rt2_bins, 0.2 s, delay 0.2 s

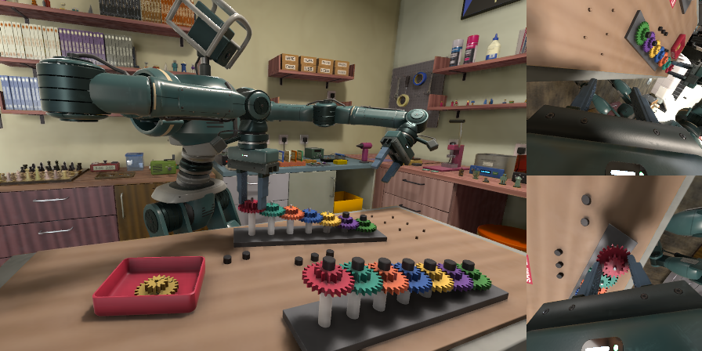R 377 -207 103, 0 1 -100, -100 9 0, 46. L 585 181 136, -33 -59 -74, -38 -64 67, 60. Base. Camera 697 -660 278, -53 82 -20, 84 55 2

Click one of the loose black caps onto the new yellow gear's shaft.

0 134 129 140 128 128 128 187 128 128 128 128 128 128 115 128 128 128
